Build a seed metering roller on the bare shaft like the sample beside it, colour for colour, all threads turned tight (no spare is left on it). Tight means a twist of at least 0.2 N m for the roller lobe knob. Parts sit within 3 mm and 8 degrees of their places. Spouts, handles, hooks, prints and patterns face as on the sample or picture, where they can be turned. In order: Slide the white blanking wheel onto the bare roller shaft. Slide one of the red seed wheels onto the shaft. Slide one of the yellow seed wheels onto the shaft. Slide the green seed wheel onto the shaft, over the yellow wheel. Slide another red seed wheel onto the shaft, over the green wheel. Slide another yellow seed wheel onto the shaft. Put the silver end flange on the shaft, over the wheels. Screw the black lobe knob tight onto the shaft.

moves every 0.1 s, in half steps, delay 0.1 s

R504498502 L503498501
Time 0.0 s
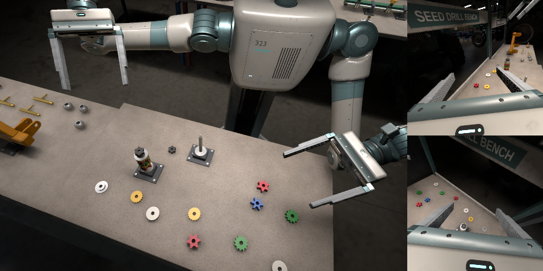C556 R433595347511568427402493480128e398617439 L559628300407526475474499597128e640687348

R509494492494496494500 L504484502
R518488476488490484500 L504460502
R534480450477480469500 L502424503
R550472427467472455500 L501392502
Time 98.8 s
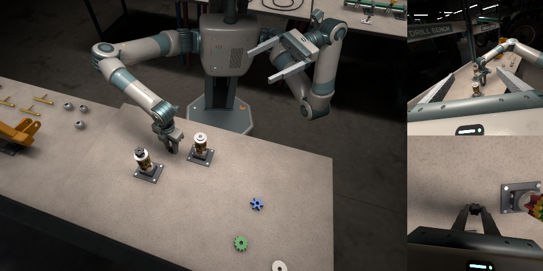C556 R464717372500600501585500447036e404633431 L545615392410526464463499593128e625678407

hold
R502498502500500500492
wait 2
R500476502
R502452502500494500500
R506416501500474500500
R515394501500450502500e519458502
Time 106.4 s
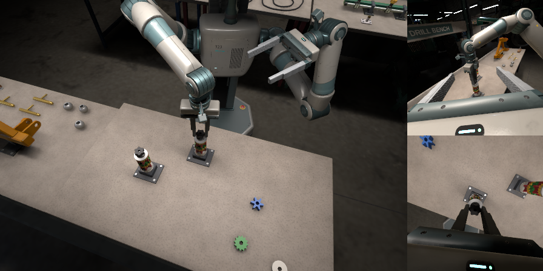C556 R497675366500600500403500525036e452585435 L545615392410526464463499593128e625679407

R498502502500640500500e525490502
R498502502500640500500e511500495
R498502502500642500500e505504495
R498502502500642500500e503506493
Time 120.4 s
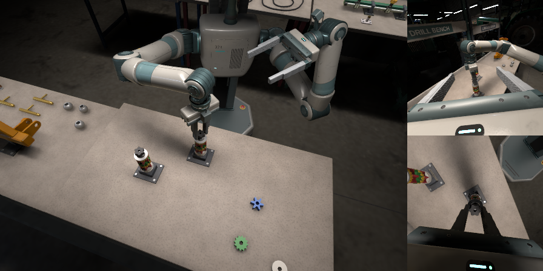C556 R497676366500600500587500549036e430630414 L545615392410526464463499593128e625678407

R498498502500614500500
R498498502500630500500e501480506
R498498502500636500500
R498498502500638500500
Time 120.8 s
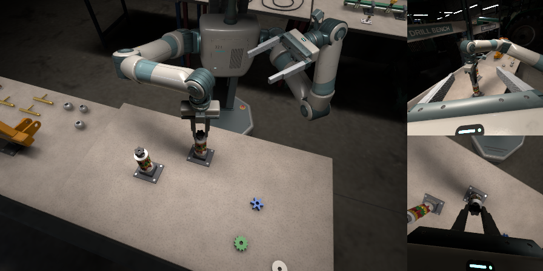C556 R497676366500600500598500481036e430626415 L545615392410526464463499593128e625678407

R498498502500640500500e504476507
R498498502498640500500
R498498502498640500500
R498498502498638500500
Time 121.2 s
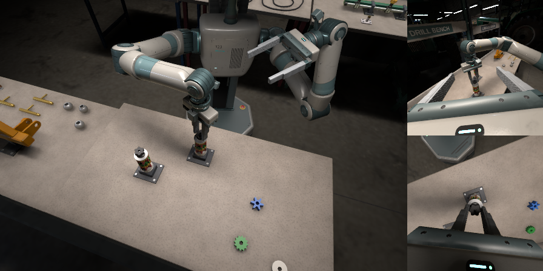C556 R497676366500600501554501416036e430622417 L545615392410526464463499593128e625678407

R498498502498638500500e507472511
R498498502498638502500
R498498502498640502500
R498498502500640502500
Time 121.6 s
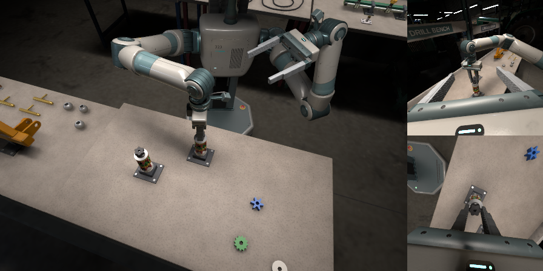C556 R498676366500600500476500403036e431618419 L545615392410526464463499593128e625678407

R498498502500638502500e512470509
R498498502500638502500
R498498502500638502500
R498498502500640502500
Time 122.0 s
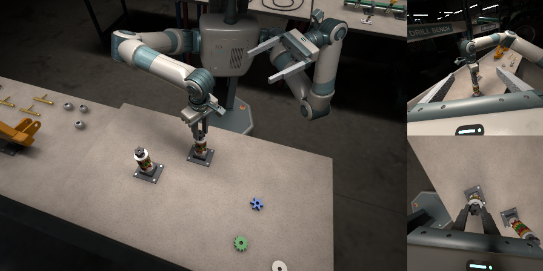C556 R497676366500600500413500450036e432613421 L545615392410526464463499593128e625678407

R498498502500640502500e519466512
R498498502500640502500
R498498502500638502500
R498498502500638502500
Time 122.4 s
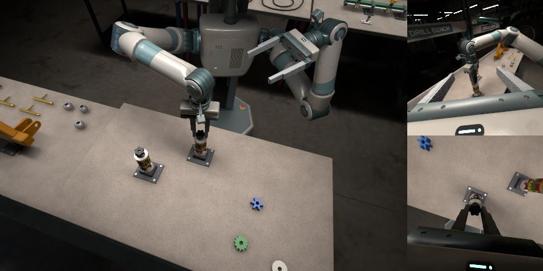C556 R497676366500600500408500539036e434607424 L545615392410526464463499593128e625679407

R498498502500638502500e526464515
R498498502500638500500
R498498502500638500500
R498498502500638500500
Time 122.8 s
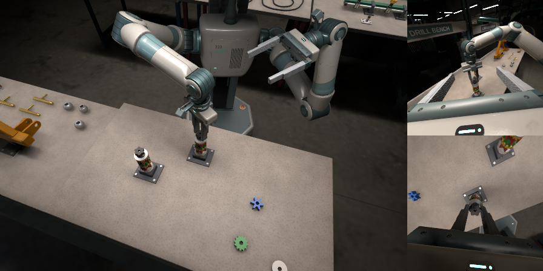C556 R497676366500600500464500593036e437600427 L545615392410526464463499593128e625679407

R498498502500636500500e534462515
R498498502500620500500
R498496502500596500500
R498496502500560500500
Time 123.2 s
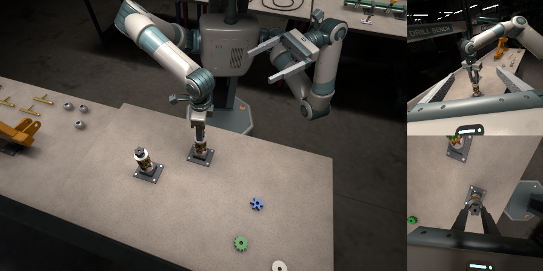C556 R497676366500600500530500595036e442594430 L545615392410526464463499593128e625678407

R498496502500530500513
hold
hold
R500498502
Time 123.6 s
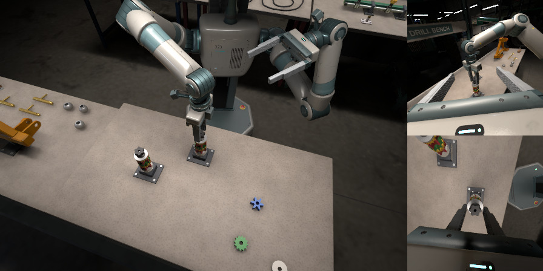C556 R497676366500600500537500593049e443593431 L545615392410526464463499593128e625678407

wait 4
R500498502500474500500
R500498502500446500500
R498500502500410500500
R498500502500386500500
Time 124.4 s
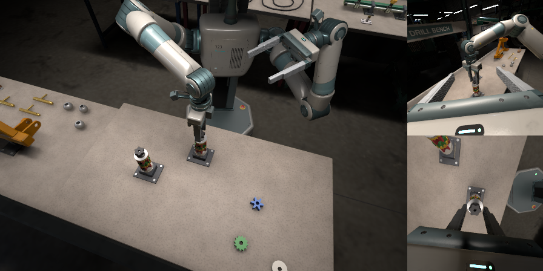C556 R497676366500600500513500599049e441595429 L545615392410526464463499593128e625678407

R498498502500370500500
R500498502500364500500e480542476
R500498502500362500500
R500498502500362500500
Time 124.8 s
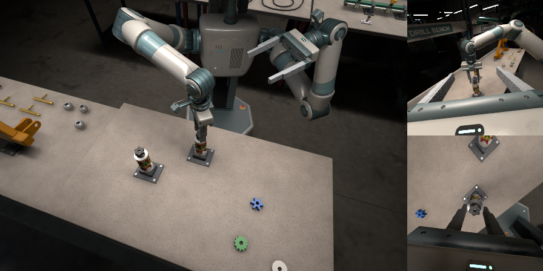C556 R497676366500600500448500585049e437602426 L545615392410526464463499593128e625678407

R498498502500360500500
R500498502500360500500e487540478
R500500502500360500500
R500500502500362500500
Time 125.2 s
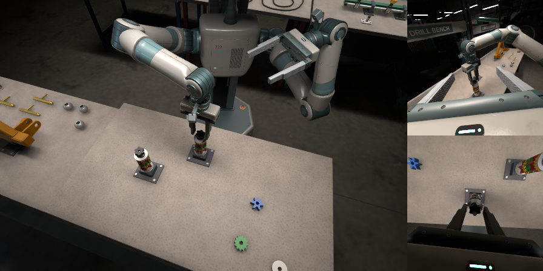C556 R497676366500600500402500520049e434608423 L545615392410526464463499593128e625678407

R500498502502362500500e494536481
R498498502500362500500
R500498502500360500500
R500498502500360500500
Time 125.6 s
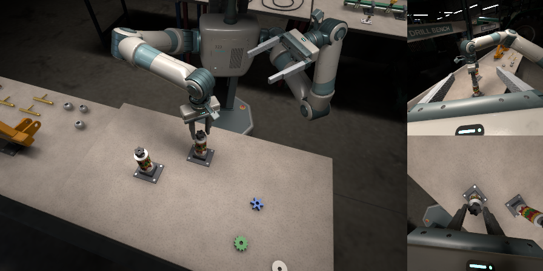C556 R497676366500600500424500435049e432614420 L545615392410526464463499593128e625678407

R500498502500360500500e498532484
R500498502502362500500
R500498502500362500500
R500498502500362500500
